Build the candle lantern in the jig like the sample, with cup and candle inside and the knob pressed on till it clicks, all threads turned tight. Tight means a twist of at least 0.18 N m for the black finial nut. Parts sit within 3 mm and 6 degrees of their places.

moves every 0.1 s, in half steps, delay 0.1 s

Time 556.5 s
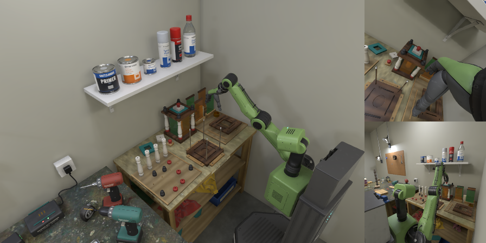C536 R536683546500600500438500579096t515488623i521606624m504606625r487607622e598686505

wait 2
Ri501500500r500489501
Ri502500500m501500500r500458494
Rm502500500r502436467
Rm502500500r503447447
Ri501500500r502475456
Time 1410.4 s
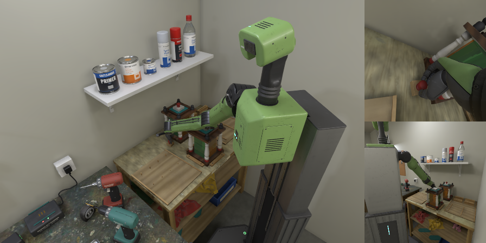C536 R463755550513599503475500597022t515527625i523567625m506561626r490540566e525676497

Rt503530489i498485496m500490494
Rt503529488i497484495m500490495r500500497
Rt504528488i497481494m499489495r500500497
Rr500500497
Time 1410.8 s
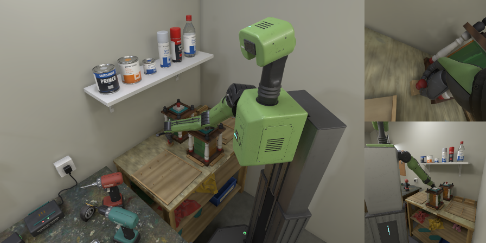C536 R463755550513599504475500597015t515533624i524567626m506558624r490540563e526676497

Ri497481493
Rt504531485i496478491m500491495r500501497
Rt505534482i496475490m500491495
Ri496475490r500497499
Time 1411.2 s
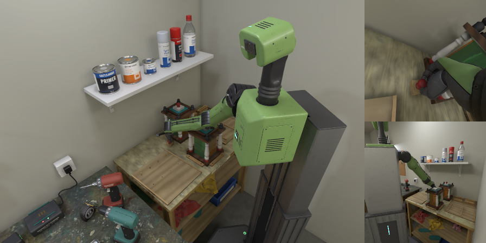C536 R463755550513599504475500597012t515534623i524567626m505554623r490540560e526676497

Rt505534483
Rt506530485i494478493m501496498
Ri495477492m501500500
Rt507528486m501502501
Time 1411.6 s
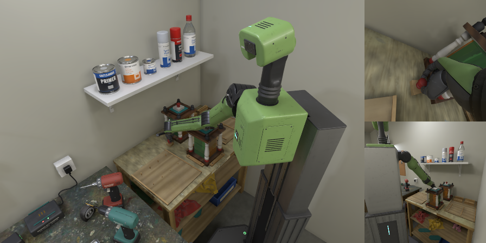C536 R463755550513599504476500597007t514538622i526569626m505549620r490538559e526676497

Rm500503502
hold
hold
hold
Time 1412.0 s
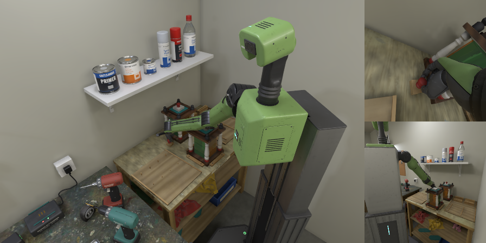C536 R463755550513599504476500597006t513540621i527571626m506551621r490537559e526676497

hold
R500496500500504500500
R500490500500510500500
R500480500500518500500
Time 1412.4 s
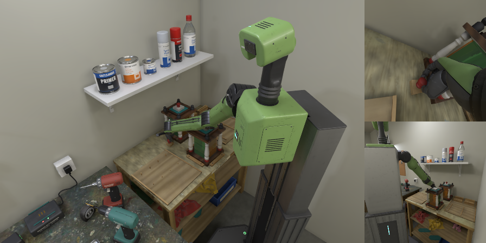C536 R463754550513599503476500597006t513540621i527571626m505552621r490537559e526676497

R498472500500526500500
R498466500500530500500
R500466500500530498500
R500472500500524500500
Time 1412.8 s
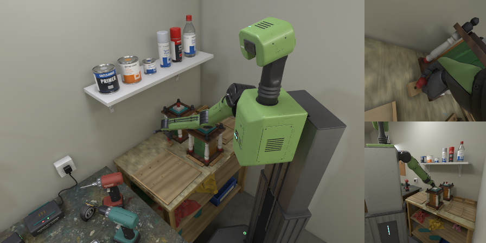C536 R463749550513599501493500600006t513540621i527571626m505552621r490537559e523675498

R502482500500518500500
R500490500500510500500
hold
hold
